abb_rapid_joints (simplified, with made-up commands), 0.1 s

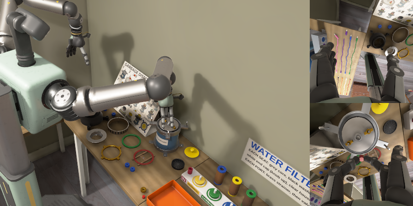R joints 118 51 -124 96 -76 16 -104, 543 -353 224, 0 1 -100, -56 -83 -1, 8, tips 0 -14 144, 23 84 143, 0 13 146, -23 79 144. L joints 140 40 -126 114 -75 33 -114, 477 236 348, 0 0 -100, 0 -100 0, 126, tips 0 76 145, 23 -74 147, 0 -74 147, -23 -74 147. Torso joints 774. Base. Camera -437 -1033 1201, 64 48 -60, 64 -76 7
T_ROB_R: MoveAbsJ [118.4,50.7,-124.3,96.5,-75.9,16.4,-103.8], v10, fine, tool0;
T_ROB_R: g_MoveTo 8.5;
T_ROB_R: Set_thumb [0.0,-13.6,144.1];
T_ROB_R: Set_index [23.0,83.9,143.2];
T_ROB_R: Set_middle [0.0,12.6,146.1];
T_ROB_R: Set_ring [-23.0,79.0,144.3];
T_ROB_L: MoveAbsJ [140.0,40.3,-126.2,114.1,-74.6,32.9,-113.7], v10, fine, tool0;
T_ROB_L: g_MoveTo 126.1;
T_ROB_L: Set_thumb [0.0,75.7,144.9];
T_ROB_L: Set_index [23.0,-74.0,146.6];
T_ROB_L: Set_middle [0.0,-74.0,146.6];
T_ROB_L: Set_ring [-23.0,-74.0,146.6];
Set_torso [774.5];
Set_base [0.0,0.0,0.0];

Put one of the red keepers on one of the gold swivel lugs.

T_ROB_R: MoveAbsJ [114.3,45.0,-123.6,88.5,-73.6,17.5,-105.0], v400, fine, tool0;
T_ROB_R: g_MoveTo 0.0;
T_ROB_R: Set_thumb [0.0,-4.1,140.5];
T_ROB_R: Set_index [23.0,88.4,140.1];
T_ROB_R: Set_middle [0.0,-2.2,139.1];
T_ROB_R: Set_ring [-23.0,78.7,144.5];
T_ROB_L: MoveAbsJ [140.1,40.5,-126.1,114.4,-74.6,32.9,-113.6], v20, fine, tool0;
